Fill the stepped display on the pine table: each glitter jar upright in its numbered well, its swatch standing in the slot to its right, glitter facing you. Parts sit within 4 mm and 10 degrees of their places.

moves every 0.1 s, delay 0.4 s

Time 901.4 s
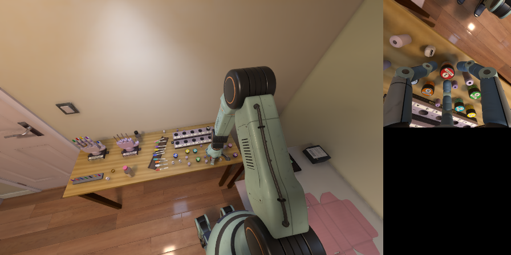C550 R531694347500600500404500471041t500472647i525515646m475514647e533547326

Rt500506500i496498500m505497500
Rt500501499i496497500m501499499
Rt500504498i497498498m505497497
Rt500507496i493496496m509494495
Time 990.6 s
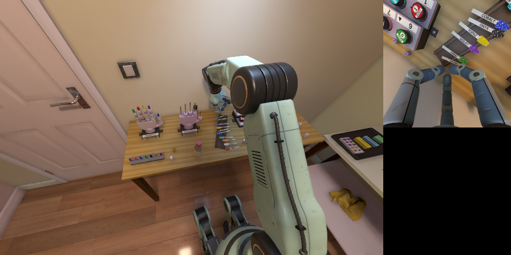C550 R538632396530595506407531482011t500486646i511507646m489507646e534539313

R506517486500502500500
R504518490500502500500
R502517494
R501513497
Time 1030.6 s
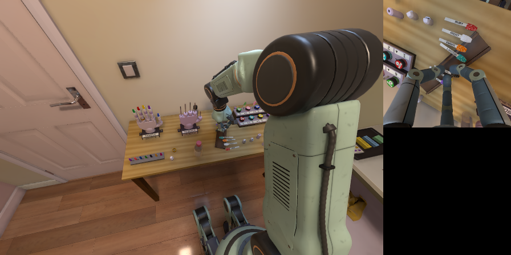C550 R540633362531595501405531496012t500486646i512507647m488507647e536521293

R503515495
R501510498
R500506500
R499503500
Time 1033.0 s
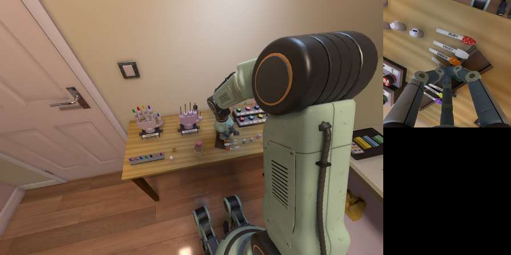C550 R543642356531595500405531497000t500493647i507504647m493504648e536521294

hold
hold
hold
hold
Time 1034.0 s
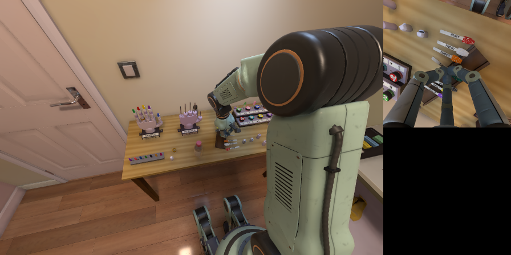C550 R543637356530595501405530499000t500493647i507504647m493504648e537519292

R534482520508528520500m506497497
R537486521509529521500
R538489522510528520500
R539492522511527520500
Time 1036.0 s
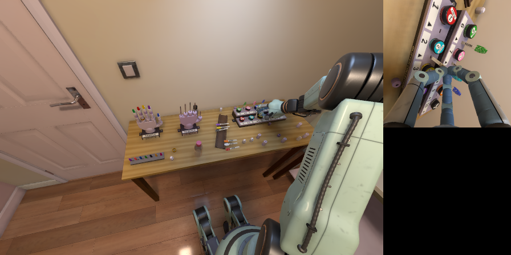C550 R596630393468572562496434575000t500493647i507504647m493504648e573530302

R502507503
R502505503
R500503502
R500502502
R501502502
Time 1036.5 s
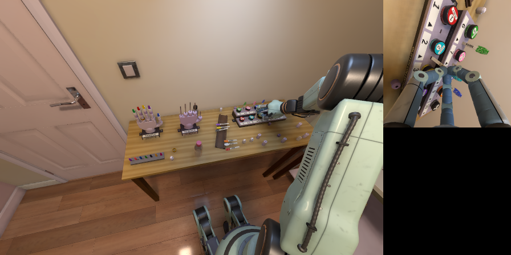C550 R596632393467572562495434575000t500493647i507504647m493504648e575531303

R501502502501500500500
R500502499506501500500
R500502495512503499500
R499501491514503496500
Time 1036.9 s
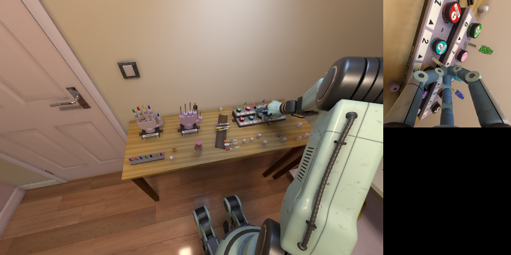C550 R596633394467572562495433575000t500493647i507504647m493504648e575532304

R498501490512503493500
R496502490508501490500
R495503490504500489500
R496504492502500490500
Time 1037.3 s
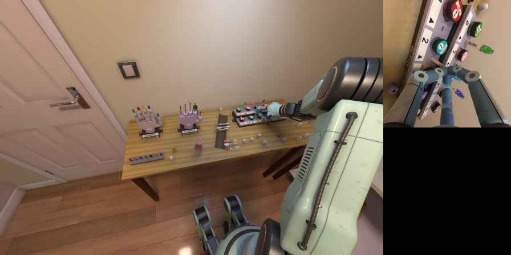C550 R597634393470564570496425566000t500493647i507504647m493504648e575531303

R497504495502500492500
R498505497501500495500
R499504497
hold
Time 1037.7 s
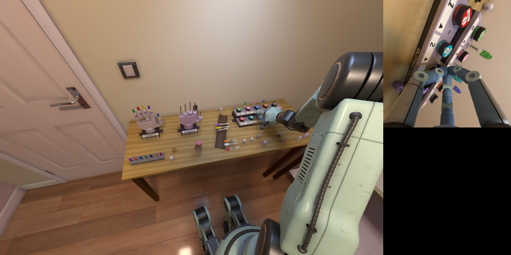C550 R595635389480560578486420558000t500493647i507504647m493504648e571528301

R500501500
hold
hold
hold
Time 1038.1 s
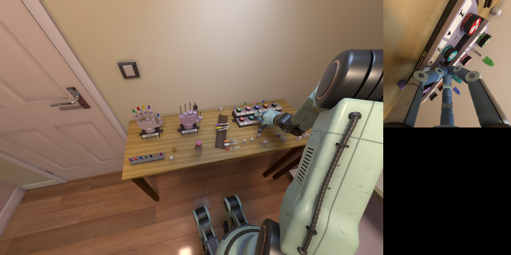C550 R595636388484560578481420557000t500493647i507504647m493504648e571528301

Rt500501499i497498498m503499498
Rt500496499i502501499m498502498
Rt500493500i505503500m495503499
Rt500494500i505503500m495503500
hold
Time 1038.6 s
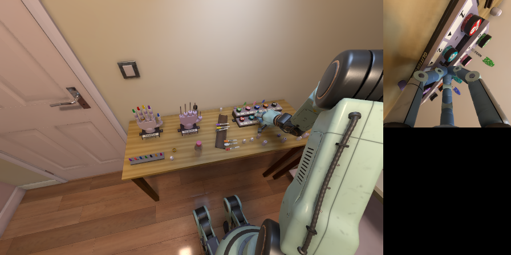C550 R595636388483560578481420557000t500493647i507504647m493504648e571528301

Rm498501500
hold
R500499499
R501497497
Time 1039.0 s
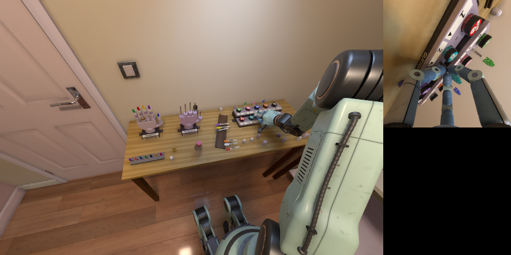C550 R595637388483560578481420557010t500486647i511506647m489507647e571528301

R501494494
R499488489499498499500
R495483484498495498500t500501499i498499499m501499499
R487480482496490496500t500501500i499500500m501500500
R479481482493484494500
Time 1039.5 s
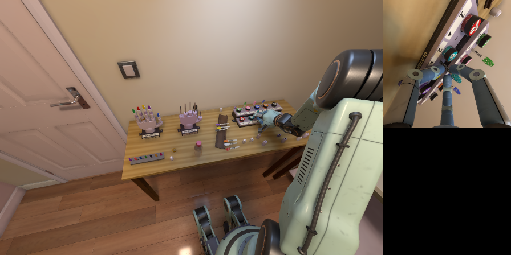C550 R595636387483560578481420557013t500486647i512507647m488507646e570527300

R473484484491479491500
R468488485489475489500
R465492485487473487500
R463494486486472486500
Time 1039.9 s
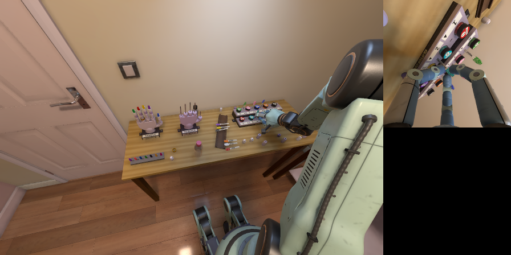C550 R591628380478564574472424558011t500486646i511507647m488507646e566520293

R463497487487472484500
R463499487487471482500
R463501487488471480500
R462503487489471479500
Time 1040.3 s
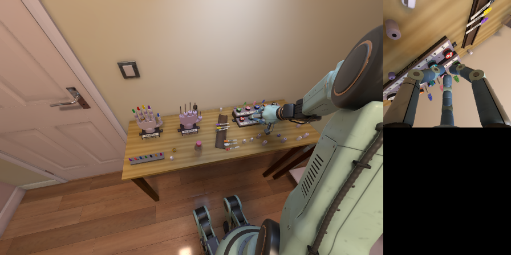C550 R577624373468579552439441552011t500486647i511507647m489507646e559516287

R463507487490470479500
R464511487490470478500
R467515489491472479500
R472516491493476483500
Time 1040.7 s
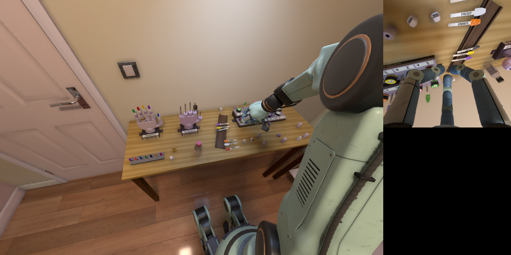C550 R561624366476594523409470527011t500486647i511507647m489507646e550514285

R482514494496484489500
R489511497497491493500
R495506499498496497500
hold
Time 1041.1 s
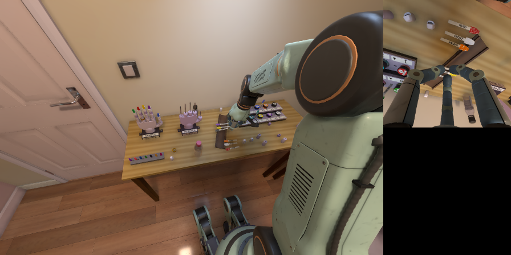C550 R547630360501600505401502488011t500486647i511507647m489507646e543515287

hold
hold
hold
R503503497
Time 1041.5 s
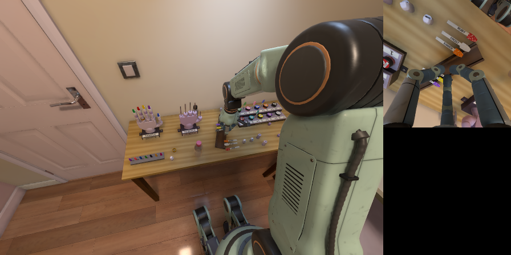C550 R543633358510599502404510475011t500487647i511507647m489507646e541517289

R505505494501501500500
R509509490501502499500
R512512487501503499500
R512514488502502499500
R510514489501502499500
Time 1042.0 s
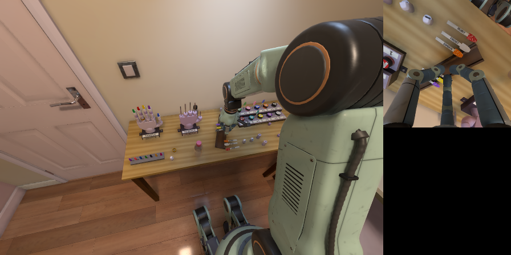C550 R543634357510600502404510475011t500487647i511507647m489507646e542517289

R506514493
R502513497500501499500
R501509499
R500506500
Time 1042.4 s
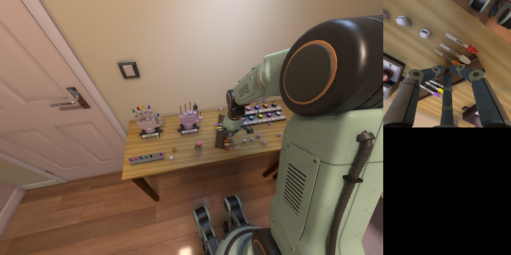C550 R548639353511599504403512479011t500487647i511507647m489507646e542516288

hold
hold
R500500500t500505500i495497500m504497500
hold
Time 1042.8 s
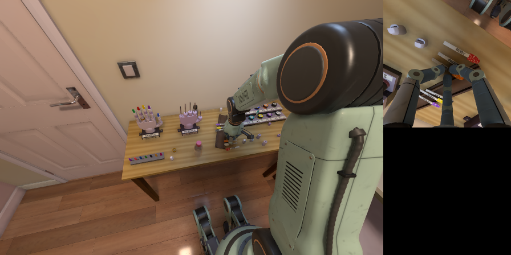C550 R549644351512599504403513480011t500487647i511507647m489507646e542518290

Rt500505500i495497500m504497500
Rt500505500i495497500m504497500
Rt500505500m505497500
Rt500504498i494497497m505497497
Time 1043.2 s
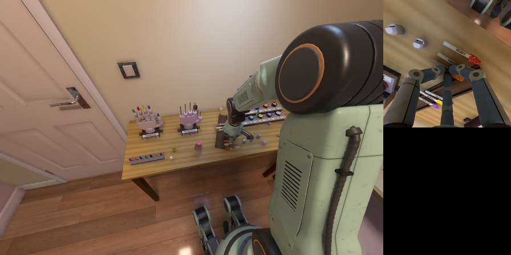C550 R549645351512599504403513480007t500489647i510506647m490506647e542518291

R500501500t500505497i492495495m507496496
Rt500506497m507496496
Ri493496496
hold
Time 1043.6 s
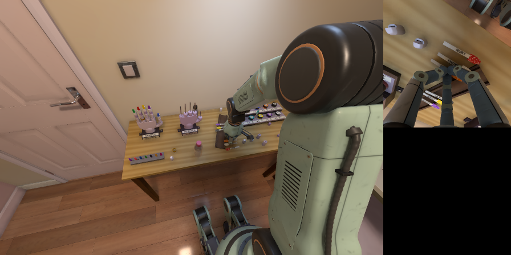C550 R549645351512599504403513480000t500493648i507504648m493504648e542518291

hold
R500498500
R500495500t500505498
R500491500
R500488500
R500489500
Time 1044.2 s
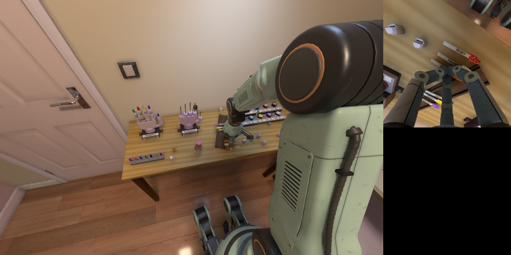C550 R549645351512599504403513480000t500493647i506504648m493504647e542518290

R500493500i493497496
R500497501t500504497
hold
R500500500
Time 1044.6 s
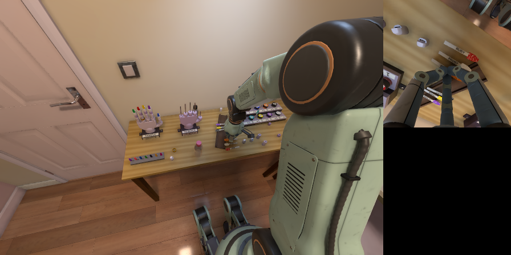C550 R549640351512599504403513480000t500493648i506504648m493504647e542516288

hold
R501499500
R504496503501502500500
R508492506503505501500
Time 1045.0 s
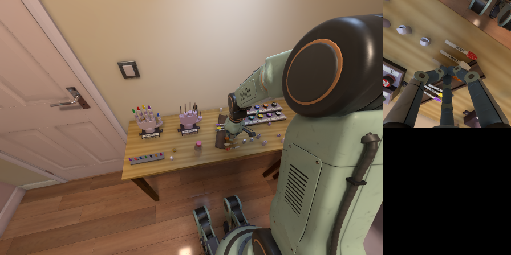C550 R549639351512599504403513480000t500493647i506504648m493504647e542516287

R517486513504512503500
R526483520505519505500
R533483525505526508500
R536485527505529510500
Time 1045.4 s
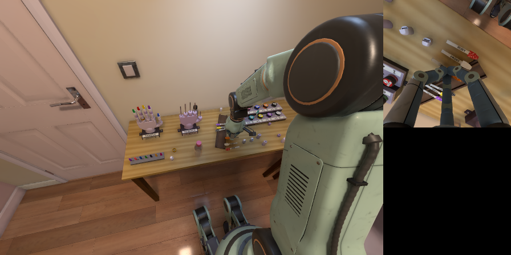C550 R551637353512599506402512484000t500493647i506504648m493504647e543515286

R538486528506530511500
R539487528506530511500i494497497
R539488528506528511500
R539489529507526512500
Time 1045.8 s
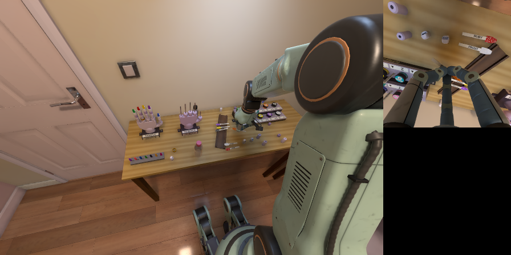C550 R564630363503599510402501519000t500493647i506504648m493504647e548516288

R540490528507525513500
R539491528507524513500
R539492529508523514500
R538494529508521515500t500504498m506497497
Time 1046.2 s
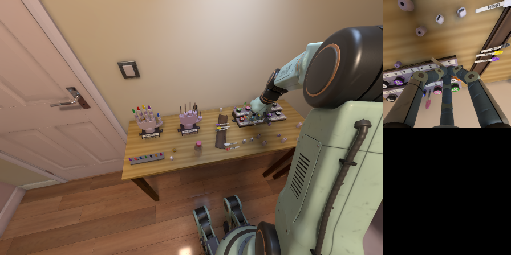C550 R580625376492598519421482558000t500493647i506504648m493504647e557520294

R538495529508519515500
R539497530509519515500
R538500530510518515500
R537503530510516515500
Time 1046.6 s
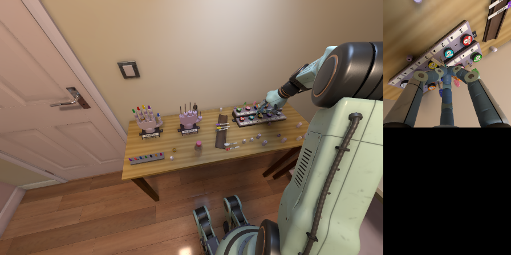C550 R597621389480592534450461578000t500493647i506504648m493504647e568527300

R534507529509513514500
R529510527508510512500
R521511521507506508500
R512509514504503504500
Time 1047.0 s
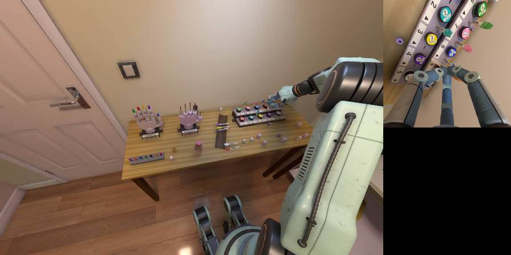C550 R613620403471581551483443580000t500493647i506504648m493504647e582538307

R504505507
R501502502
hold
hold
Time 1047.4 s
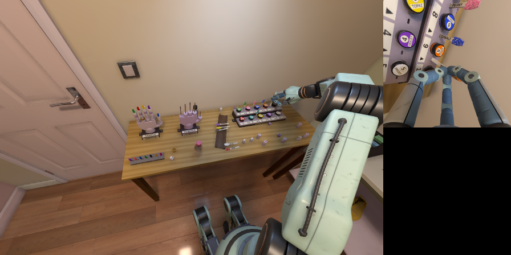C550 R622624413467572561499435576000t500493647i506504648m493504647e591550311

hold
R500504501501499500500
R501508503502499501500
R502508504
R501505503
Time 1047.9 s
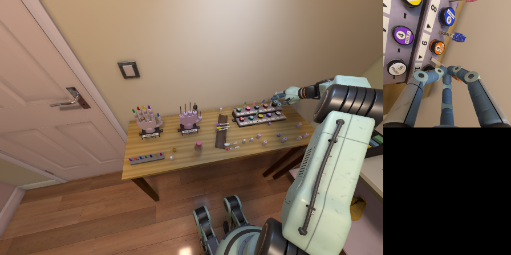C550 R623625413467572561500435576000t500493647i506504648m493504647e591551311

R500503502
R501502502
R501502502
R500502502501500500500
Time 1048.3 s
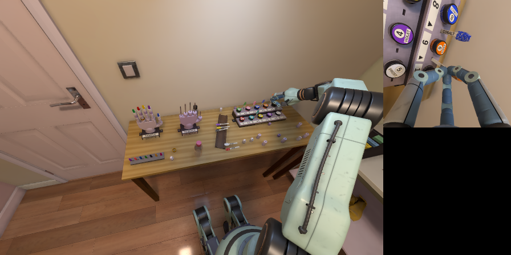C550 R623627414466570562499434575000t500493647i506504648m493504647e592554312

R500502499507501499500
R500502495512502498500
R499501492513503496500
R498501491511503494500
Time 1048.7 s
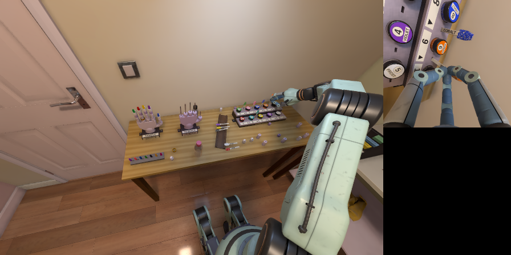C550 R623628415466570563499433574000t500493647i506504648m493504647e593555313

R497501490508501491500
R496502490504500489500
R496504492502500490500
R496505494501500492500
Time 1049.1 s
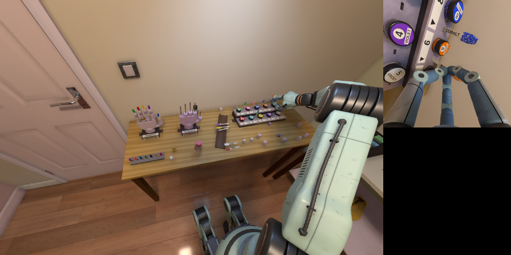C550 R623629413472560575498421562000t500493647i506504648m493504647e590548310

R498505496501500495500
R499504498
R500503499500500499500
hold
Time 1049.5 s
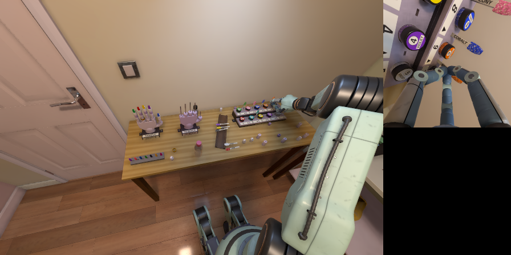C550 R622630409481559578487419558000t500493647i506504648m493504647e586543308

hold
R500500500
hold
Rt500501498i497499497m504498497
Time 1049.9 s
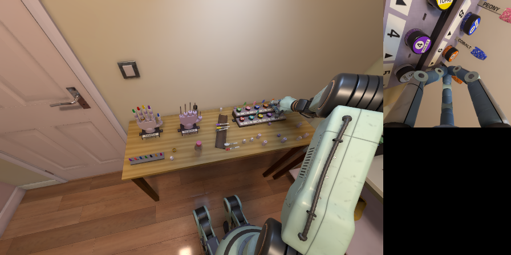C550 R622631409482559579485419557000t500493647i507504648m493504648e586542308

Rt500495499i503502498m498501498
Rt500492500i506505499m495503499
Ri506505500
Ri505503501m496503501
hold
R500497497i501500500
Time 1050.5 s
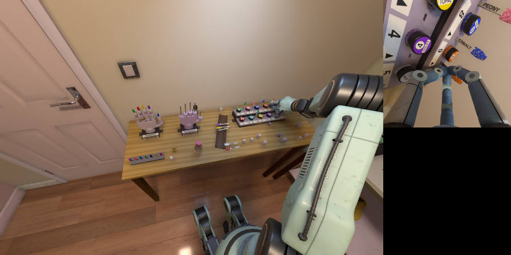C550 R622631409482559579485419557003t500490646i508505646m492504646e585542308

R500493493
R497487488499498500500i500499500
R491483484497496498500t500501500i499499500m501499500
R480483483494492496500t500504498i495496497m505497497
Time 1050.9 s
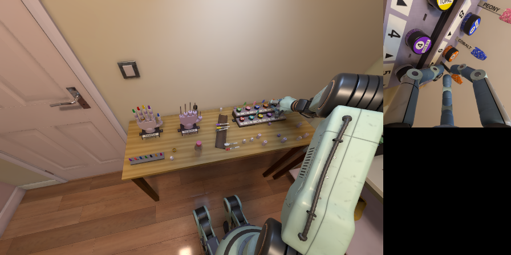C550 R622631409482559579485419557014t500485647i513508647m488507647e585542308

R469485485491487493500t500501500i499499500m501500500
R461489487489483491500t500503499i496497498m504498498
R457493487488481489500t500505498i494497497m506496497
R456495488487480488500t500500501i501501501m498501501
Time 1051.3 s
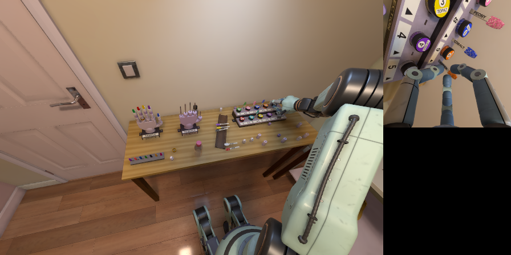C550 R619625403480562576481421559013t500485647i513508647m488507647e582535303

R455497488486479487500i503502502
R455499489486479486500
R455499488487479485500
R455500488488479484500
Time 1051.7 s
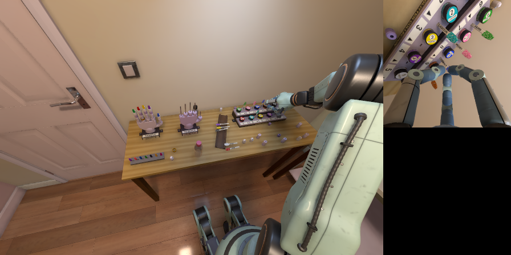C550 R602621396473576559455436562002t500490645i508504644m493504644e572528300

R454502487488478483500
R456504488489478483500
R456504488490478483500
R454506487491478482500
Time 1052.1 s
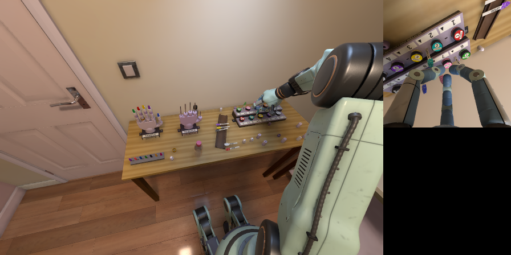C550 R582621390477591535425460553010t500487647i511507646m489506646e561524298

R455507487492478481500
R456508486493476481500
R457511486493476481500
R460514488494478482500
